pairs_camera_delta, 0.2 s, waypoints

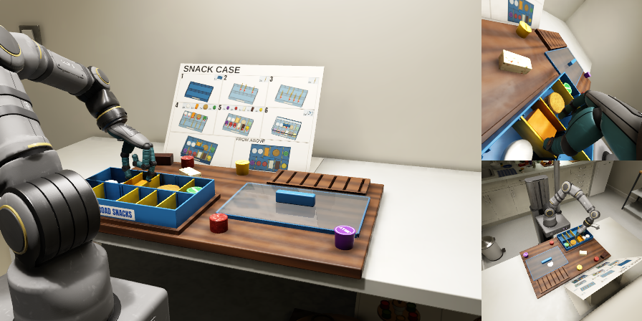R -220 31 987, -2 98 20, 93 9 -35, 24, tips 13 14 105, 13 64 106, 6 37 58. Base. Camera 406, -2 -95 -31

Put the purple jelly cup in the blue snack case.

position x=+9 y=-14 z=-11 rotation rx=+0.2 ry=-3.9 rz=-1.0 grip=-1 thumb thumb_x=+0 thumb_y=+0 thumb_z=+0 index index_x=+0 index_y=+0 index_z=+0 middle middle_x=+0 middle_y=-1 middle_z=+4
